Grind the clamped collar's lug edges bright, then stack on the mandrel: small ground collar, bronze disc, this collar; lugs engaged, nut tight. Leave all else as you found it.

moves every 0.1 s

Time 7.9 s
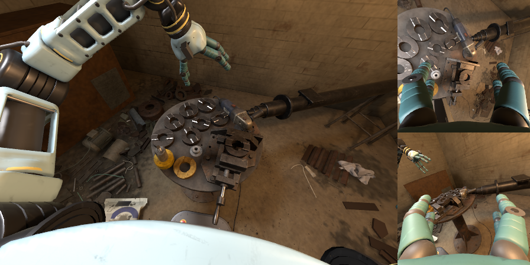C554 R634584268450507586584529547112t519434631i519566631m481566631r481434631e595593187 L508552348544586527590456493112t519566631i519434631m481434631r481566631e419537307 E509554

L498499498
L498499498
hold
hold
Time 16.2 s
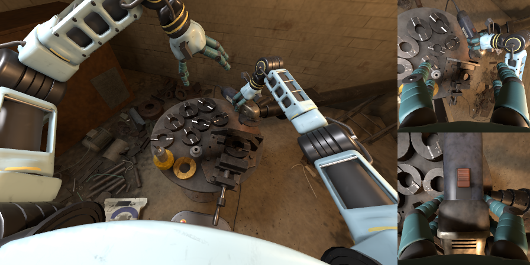C555 R556610376486597521590503544057t519464631i519536631m481541631r481458631e582569290 L508552347544586527590456493112t519566631i519434631m481434631r481566631e419536305 E509554

R495449481504496503500e518498494
R493454473506494503500e524504489
R491460464507492504500e529511483
R489464456508490504500e531514479
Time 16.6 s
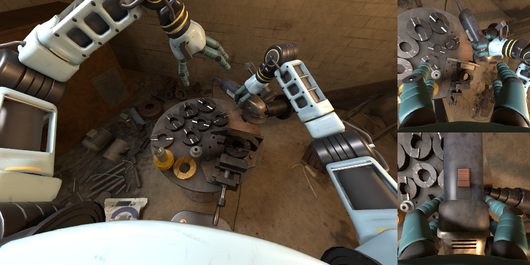C555 R554597367482595525586503550057t519464631i519536631m481541631r481458631e589570286 L508552347544586527590456493112t519566631i519434631m481434631r481566631e419536305 E509554

R487469450509488505500e531518475
R486472446510487506500e531518472
R485475444510486507500e529518470
R485475443510485507500e527515470
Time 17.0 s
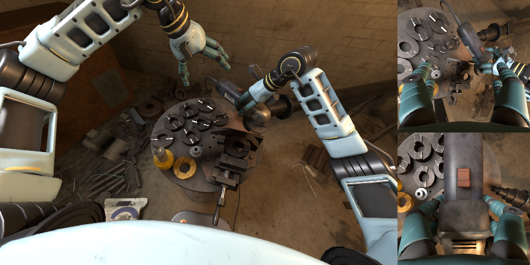C555 R549589350472590532578502563057t519464631i519536631m481541631r481458631e600577277 L508552347544586527590456493112t519566631i519434631m481434631r481566631e419537305 E509554

R485475443510485506500
R485476446509486506500
R489482461506490504500
R494488478
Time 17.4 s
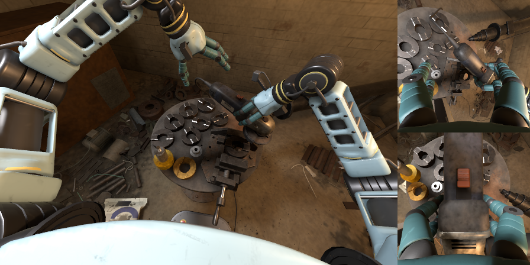C554 R545584334463586536569500573056t519464631i519536631m481541631r481458631e608581269 L508552347544586527590456493112t519566631i519434631m481434631r481566631e419537306 E509554

hold
hold
hold
R500493497502499501500
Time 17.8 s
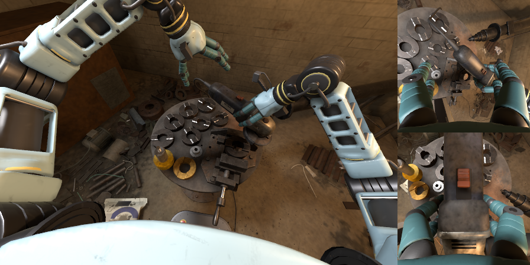C555 R545584333462586535568500573056t519464631i519536631m481541631r481458631e608581268 L508552347544586527590456493112t519566631i519434631m481434631r481566631e419537305 E509554

hold
R500494497
hold
hold
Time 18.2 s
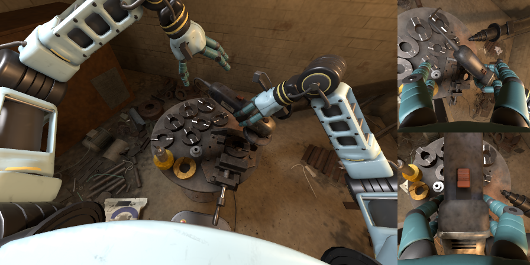C555 R545584333462585536568500573056t519464631i519536631m481541631r481458631e608581268 L508552347544586527590456493112t519566631i519434631m481434631r481566631e419537306 E509554

hold
hold
hold
hold
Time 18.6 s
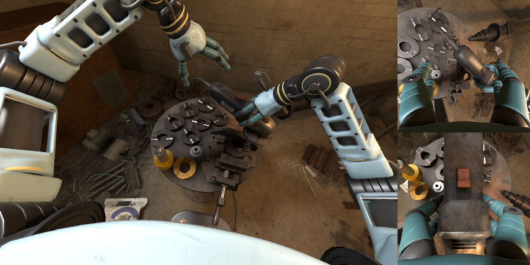C555 R545584333462585536568500573056t519464631i519536631m481541631r481458631e608581268 L508552347544586527590456493112t519566631i519434631m481434631r481566631e419537306 E509554

hold
hold
hold
hold
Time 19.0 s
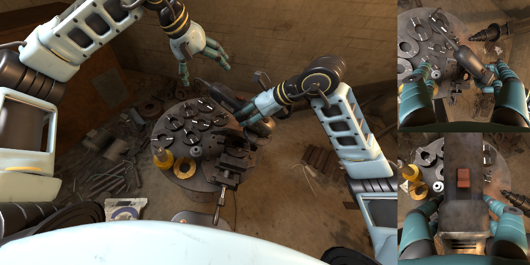C555 R545584333462585536568500573056t519464631i519536631m481541631r481458631e608581268 L508552347544586527590456493112t519566631i519434631m481434631r481566631e419537306 E509554

L507514500
L515529502499500500500
L521541504
L522543505499500499500
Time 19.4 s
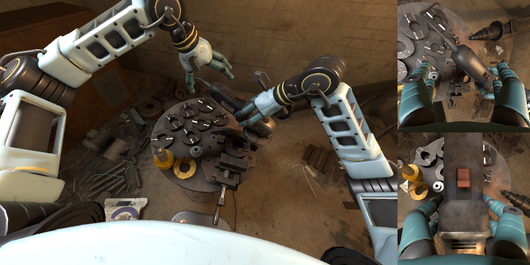C555 R545584333462585536568500573056t519464631i519536631m481541631r481458631e608581268 L513562348544586526590456493112t519566631i519434631m481434631r481566631e421540307 E509554

L518540503
L514535500
L508527497500500500500
R499494497i501458484m501456486r501544487 L506519495
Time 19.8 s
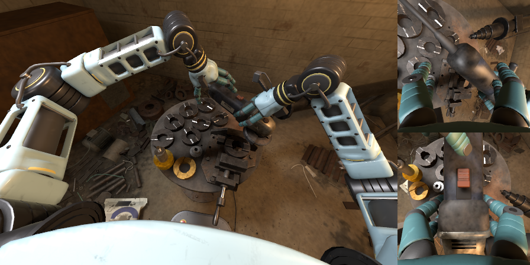C555 R545584333462585536568500573056t519464631i519536631m481541631r481458631e608581267 L518574349544586525589456494112t519566631i519434631m481434631r481566631e424545309 E509554

L505511493
Ri501458484m501456486r501544487 L506506491
Ri501458484m501456486r501544487 L507502490
L508502489500501500500
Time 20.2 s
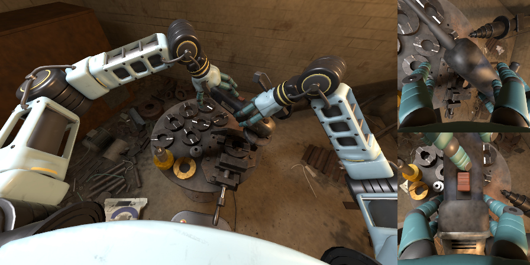C555 R545584333462585536568500573056t519464631i519536631m481541631r481458631e608581267 L520576347545586525589455494112t519566631i519434631m481434631r481565631e425546309 E509554

L507501490
L504500493
L500495496
L496490500r500502499
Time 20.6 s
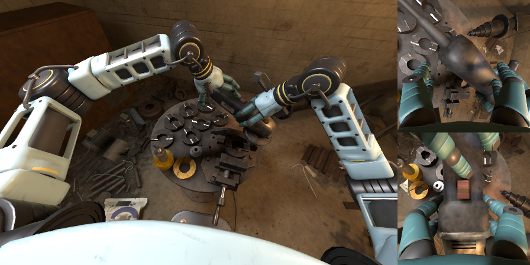C555 R545584333461585536567500574056t519464631i519536631m481541631r481458631e608581267 L522576346545586525589455494112t519566631i519434631m481434631r481564632e426546309 E509554

L491482505r500503499
L487478509
L489482507r500501500
hold
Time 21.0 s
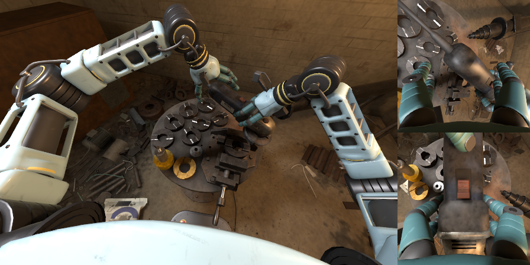C555 R545584334462585536568500573056t519464631i519536631m481541631r481458631e608581268 L519570349545586525589456493112t519566631i519434631m481434631r481567631e425544309 E509554

hold
L499498498
hold
hold
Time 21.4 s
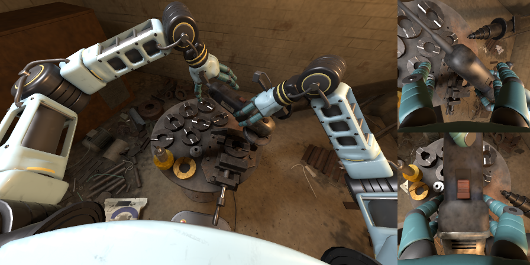C555 R545584334462585536568500573056t519464631i519536631m481541631r481458631e608581268 L518570349545586525589456493112t519566631i519434631m481434631r481567631e425544309 E509554

hold
hold
L499498498
hold
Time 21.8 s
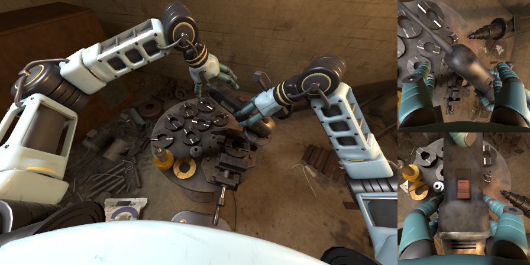C555 R545584333462585536568500573056t519464631i519536631m481541631r481458631e608581268 L518570349545586525589456493112t519566631i519434631m481434631r481567631e425544309 E509554

hold
hold
hold
hold
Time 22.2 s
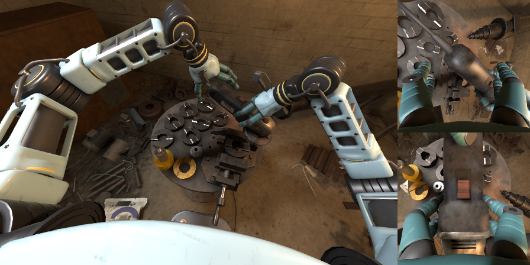C555 R545584333462585536568500573056t519464631i519536631m481541631r481458631e608581268 L518570349545586525589456493112t519566631i519434631m481434631r481567631e425544309 E509554

hold
hold
hold
hold
